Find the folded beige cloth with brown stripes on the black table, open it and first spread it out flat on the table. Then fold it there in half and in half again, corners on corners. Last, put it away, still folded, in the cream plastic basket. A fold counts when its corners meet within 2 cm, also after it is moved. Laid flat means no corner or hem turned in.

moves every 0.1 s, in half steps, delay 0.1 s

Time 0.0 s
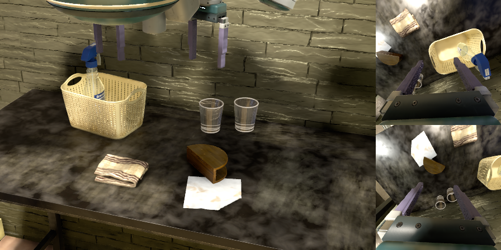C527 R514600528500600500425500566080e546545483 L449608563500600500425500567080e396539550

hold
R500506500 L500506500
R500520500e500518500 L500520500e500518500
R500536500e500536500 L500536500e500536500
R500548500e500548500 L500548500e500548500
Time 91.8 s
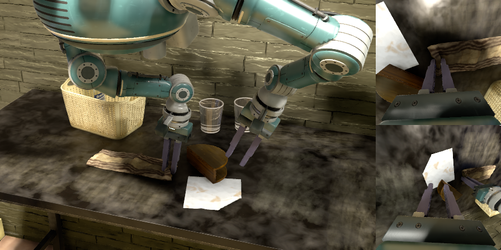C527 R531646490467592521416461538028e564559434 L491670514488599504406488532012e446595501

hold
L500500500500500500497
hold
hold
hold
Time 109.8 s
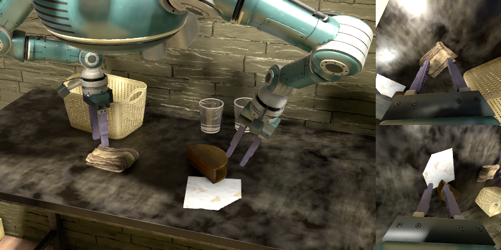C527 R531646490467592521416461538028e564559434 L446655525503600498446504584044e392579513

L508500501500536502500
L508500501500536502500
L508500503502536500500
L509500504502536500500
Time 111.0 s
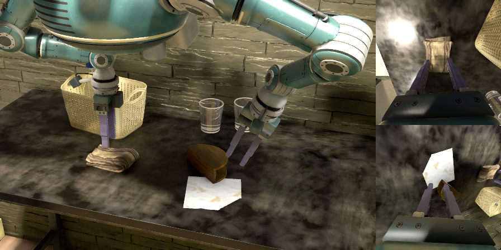C527 R531646490467592521416461538028e564559434 L451656526500600500522500598044e398580525

L502500500500506500500
L502500500500502500500
hold
hold
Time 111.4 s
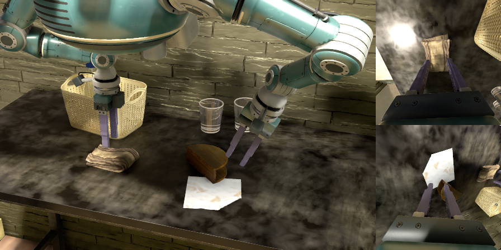C527 R531646490467592521416461538028e564559434 L452656526500600500527500596044e398580526

L498502500500494500496
L496502497498488500500
L492502497496480497500
L492504497496472497500
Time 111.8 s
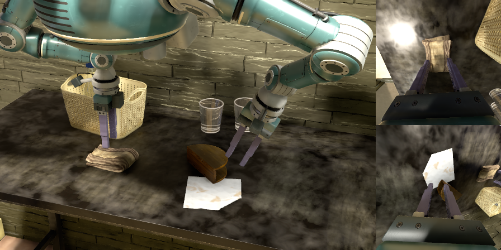C527 R531646490467592521416461538028e564559434 L451656526500600499521501598044e398580525

L490504498496466497500
L490504498494464497496
L490504498494464497500
L491506496494466497496
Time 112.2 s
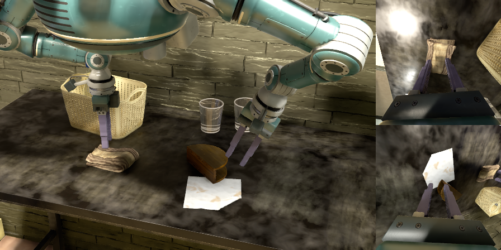C527 R531646490467592521416461538028e564559434 L449657526503600496497504600036e395579523

L491506496494464497500
L488506498494464497500
L490504498494464497500
L490504498494464497500
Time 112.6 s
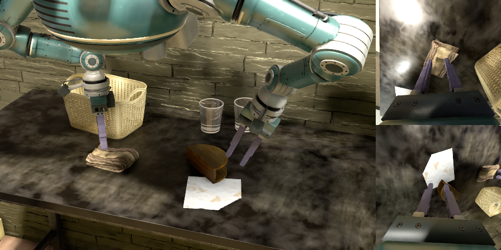C527 R531646490467592521416461538028e564559434 L447658525507599493469509595032e392577519

L491504496494464497500
L491506496494464497500
L491506496496464497500
L490504498496464497500
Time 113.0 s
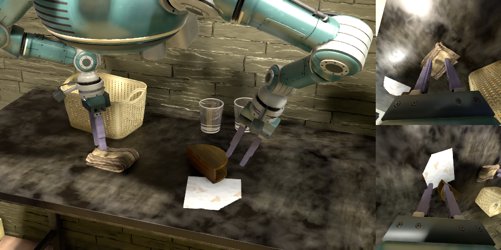C527 R531646490467592521416461538028e564559434 L445659524511599491449513585032e391576516

L490504498494464497500
L490504498494464497500
L490504498494464497500
L490504498494464497500
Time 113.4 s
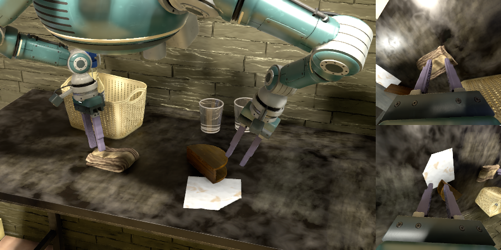C527 R531646490467592521416461538028e564559434 L443660524516598491427517566032e388575510

L490506498494464497500
L490506498494466497500
L490504498494464497500
L490504500496466497500
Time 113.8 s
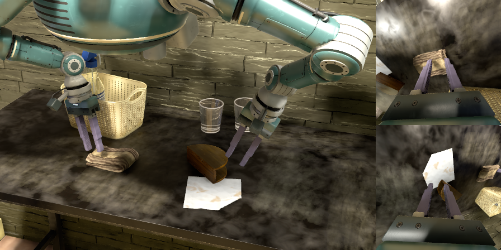C527 R531646490467592521416461538028e564559434 L441661524520598492413522545032e387574505

L492504499496468497500
L494506499496474497500
L496512499498482498500
L498522500
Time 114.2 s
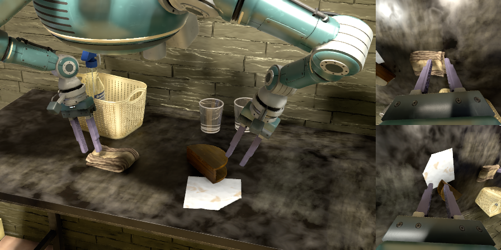C527 R531646490467592521416461538028e564559434 L439663523523597493407524527032e388573501

L500526500500498500500
L500524500
L500516500
hold
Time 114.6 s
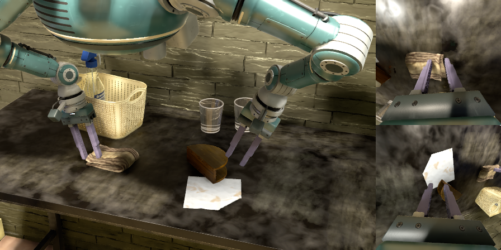C527 R531646490467592521416461538028e564559434 L439667523523597494407524526032e389576501

hold
hold
L500500500500500500496
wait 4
L500500500500500500496
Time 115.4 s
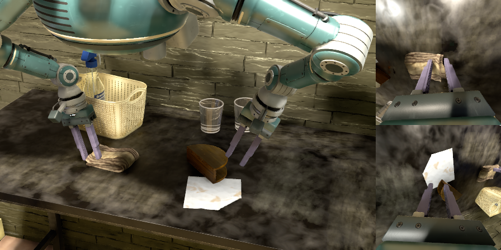C527 R531646490467592521416461538028e564559434 L439667523523597494407524526028e390576501

hold
L500500500500500500496
hold
L500500500500500500496
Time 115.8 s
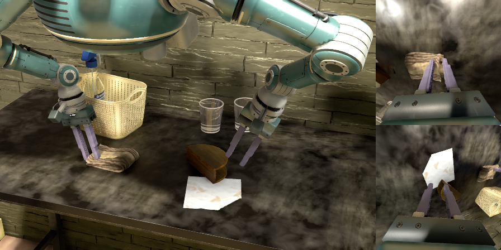C527 R531646490467592521416461538028e564559434 L439667523523597494407524526020e390576501

hold
L498500500500500500496
hold
L500500500500500500497
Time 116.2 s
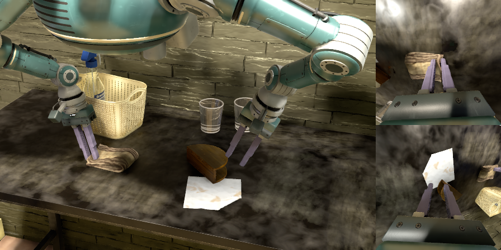C527 R531646490467592521416461538028e564559434 L439667523523597494407524526013e389576501

hold
L500500500500500500497
L500500500
hold
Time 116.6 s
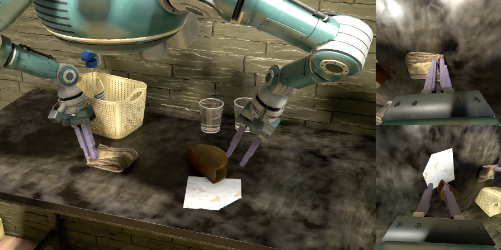C527 R531646490467592521416461538028e564559434 L439667523523597494407524526006e389576501

hold
L500500500500500500497
hold
hold
L504488499
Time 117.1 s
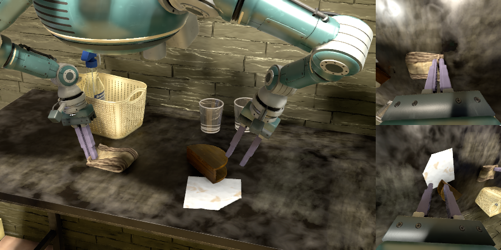C527 R531646490467592521416461538028e564559434 L439667524523597494407524526005e389576501

L510474500500500502500
L520462500501504506506
L533456500502508511500
L541456499505510515500
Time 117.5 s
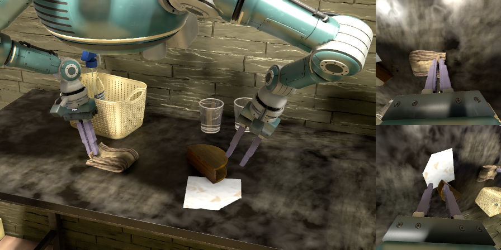C527 R531646490467592521416461538028e564559434 L441663523521597494406522527005e389575501

L536464502507510518500
L513490508504508513500
L486518512501504506500
L474534512
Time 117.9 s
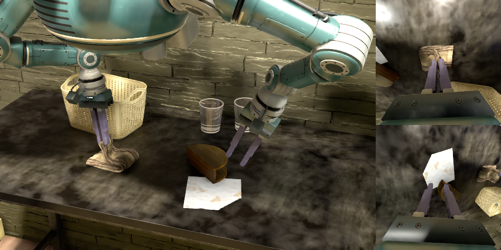C527 R531646490467592521416461538028e564559434 L448656524511599496407511534005e394580502

L476536508
L485532505
L489524502
L494514501
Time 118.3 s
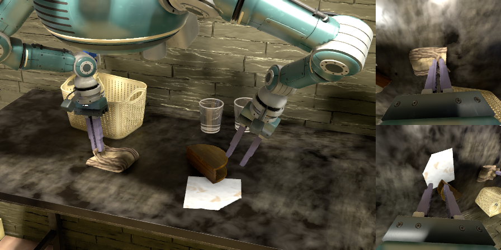C527 R531646490467592521416461538028e564559434 L443663526510599496407511534005e393580503

hold
hold
hold
L506490499500504500500
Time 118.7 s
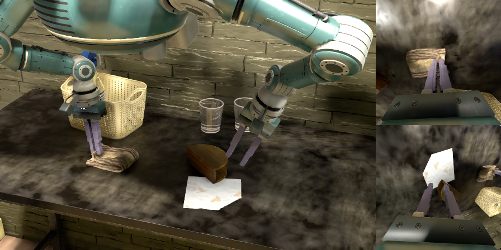C527 R531646490467592521416461538028e564559434 L442665526510599496407511534005e394580503

L514478501500506500500
L520472502500508500500
L518476503500508500500
L505498505
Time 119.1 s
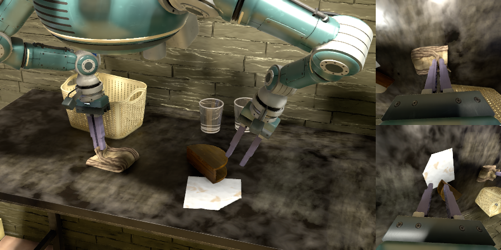C527 R531646490467592521416461538028e564559434 L445660526510599496408511539005e394580504

L493518507
L487528506
L487526506
L491516503
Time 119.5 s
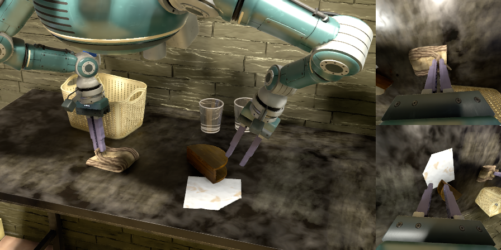C527 R531646490467592521416461538028e564559434 L444664527510599496409511539005e394581505

hold
hold
hold
L507488497501498504500
L518474493503498507500
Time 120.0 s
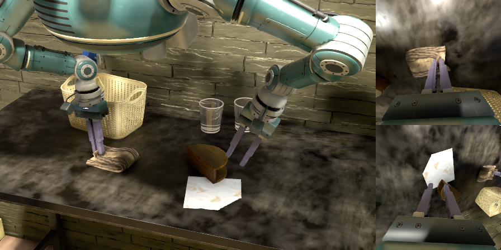C527 R531646490467592521416461538028e564559434 L443665527509599496409510539005e394581505

L531456485504496511500
L540446479505494515500
L549444478507494516500
L553446475505498515500
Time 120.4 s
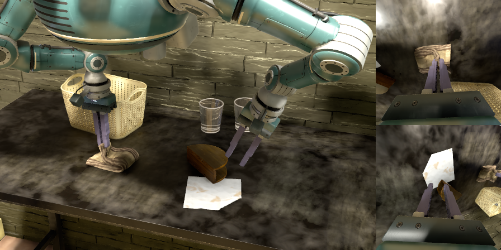C527 R531646490467592521416461538028e564559434 L450655524501600500407501537005e401586502

L556450473504498513500
L556456473504500511500
L545466478504500509500
L529478485503500507500
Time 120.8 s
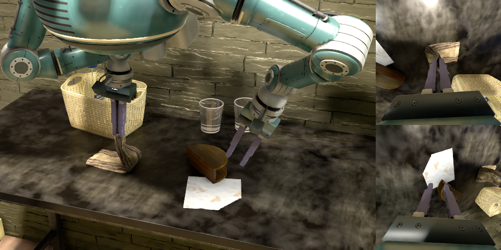C527 R531646490467592521416461538028e564559434 L460647520494600503407493536005e411591501

L505498497500500502500
L482516507497500495500
L459530513496500491500
L448538517496500489500
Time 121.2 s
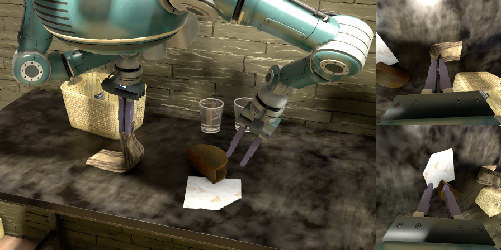C527 R531646490467592521416461538028e564559434 L461646519493600503407493535005e411591500

L450540517496500489500
L456540517496500489500
L463538514498500489500
L465538512497500491500
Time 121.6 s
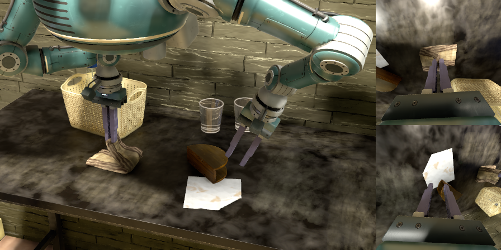C527 R531646490467592521416461538028e564559434 L452653522500600500407500536005e401586501

L468538510497500491500
L470538511497500493500
L474532510497500493500
L481526507
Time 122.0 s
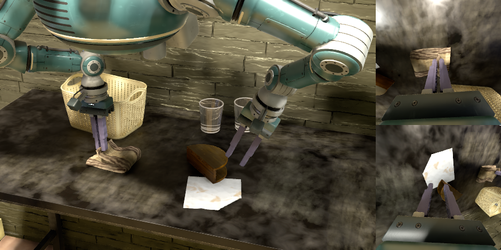C527 R531646490467592521416461538028e564559434 L445662524506600498407507536005e395581502

L489514504
L496506501500500498500
hold
hold
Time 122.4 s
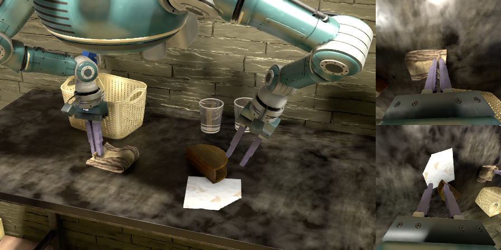C527 R531646490467592521416461538028e564559434 L443665525508600497407509535005e394581503

hold
L500500500500500500535
hold
hold
hold
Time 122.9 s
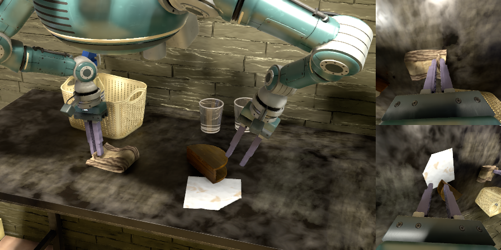C527 R531646490467592521416461538028e564559434 L443665525508600497407509535017e394581503

hold
hold
hold
hold
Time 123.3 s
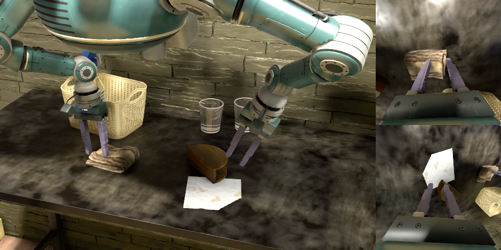C527 R531646490467592521416461538028e564559434 L443665525508600497407509535040e394581503

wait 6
L500490500500500502500
L502474500
L502460500501504504504
L504454501503510505500
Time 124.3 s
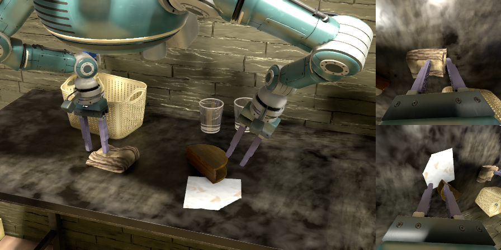C527 R531646490467592521416461538028e564559434 L443661525507600497407508536040e394580503

L506460501503518505500
L506480499502528502500
L506496499500536502500
L508502501500538500500
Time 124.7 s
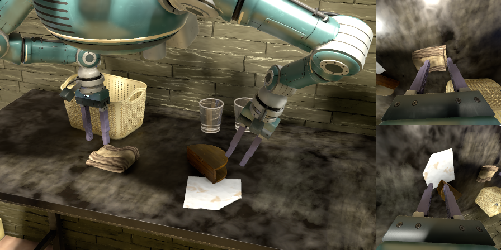C527 R531646490467592521416461538028e564559434 L444655525504600498413505550044e392579505

L508502501500538500500
L508500501502536500500
L508500501502536500500
L508500499502538500500
